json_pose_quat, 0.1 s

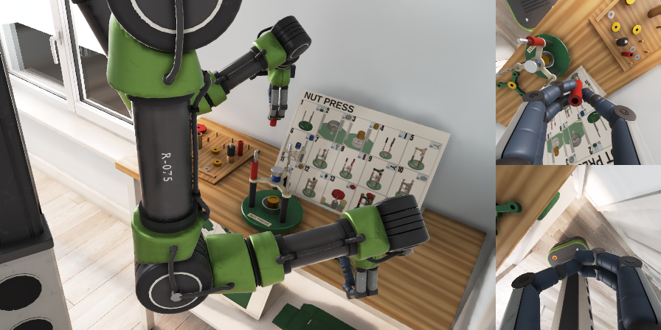R 422 -255 119, 0 0 -100, -28 -96 0, 0, tips 0 -4 128, 12 4 130, -12 5 130. L 554 222 250, 1 1 -100, 38 93 1, 5, tips 0 11 145, 12 -11 146, -12 -11 147. Base. Camera -88 -629 770, 47 70 -55, 85 -52 7
{"right": {"position": [0.422, -0.255, 0.119], "rotation": [0.002, -0.990, 0.143, -0.002], "gripper": 0.000, "thumb": [0.000, -0.004, 0.128], "index": [0.012, 0.004, 0.130], "middle": [-0.012, 0.005, 0.130]}, "left": {"position": [0.554, 0.222, 0.250], "rotation": [0.003, 0.192, 0.981, 0.003], "gripper": 0.005, "thumb": [0.000, 0.011, 0.145], "index": [0.012, -0.011, 0.146], "middle": [-0.012, -0.011, 0.147]}, "base": [0.000, 0.000, 0.000]}

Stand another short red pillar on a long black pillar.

{"left": {"position": [0.556, 0.162, 0.272], "rotation": [0.002, 0.239, 0.971, -0.001], "gripper": 0.000, "thumb": [0.000, 0.001, 0.141], "index": [0.012, -0.002, 0.142], "middle": [-0.012, 0.000, 0.143]}}
